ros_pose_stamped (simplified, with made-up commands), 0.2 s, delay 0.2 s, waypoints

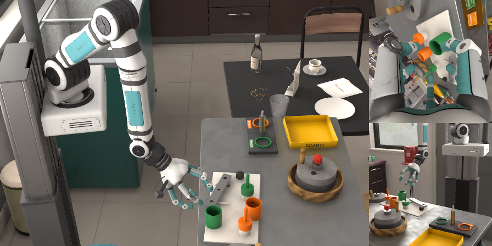R 440 -287 134, 66 -25 -71, 12 97 -22, 75, tips 0 -45 146, 43 -14 147, 27 37 147, -27 37 147, -43 -14 147. Base. Camera 282 -1619 1340, 8 82 -57, 99 -12 -4
pose: {position: {x: 0.4405, y: -0.2875, z: 0.1343}, orientation: {x: 0.018, y: 0.925, z: -0.126, w: 0.358}}
gripper: {position: 0.0745}
thumb: {thumb_x: 0.0000, thumb_y: -0.0453, thumb_z: 0.1463}
index: {index_x: 0.0430, index_y: -0.0139, index_z: 0.1469}
middle: {middle_x: 0.0266, middle_y: 0.0366, middle_z: 0.1468}
ring: {ring_x: -0.0266, ring_y: 0.0366, ring_z: 0.1468}
little: {little_x: -0.0430, little_y: -0.0139, little_z: 0.1469}
base: {forward: 0.0000, left: 0.0000, turn_left: 0.000}

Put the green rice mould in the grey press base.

pose: {position: {x: 0.4425, y: -0.2857, z: 0.1112}, orientation: {x: 0.041, y: 0.919, z: -0.120, w: 0.372}}
gripper: {position: 0.0755}
thumb: {thumb_x: 0.0000, thumb_y: -0.0456, thumb_z: 0.1461}
index: {index_x: 0.0431, index_y: -0.0143, index_z: 0.1471}
middle: {middle_x: 0.0267, middle_y: 0.0369, middle_z: 0.1469}
ring: {ring_x: -0.0267, ring_y: 0.0369, ring_z: 0.1469}
little: {little_x: -0.0431, little_y: -0.0143, little_z: 0.1471}
base: {forward: 0.0003, left: 0.0006, turn_left: 0.000}
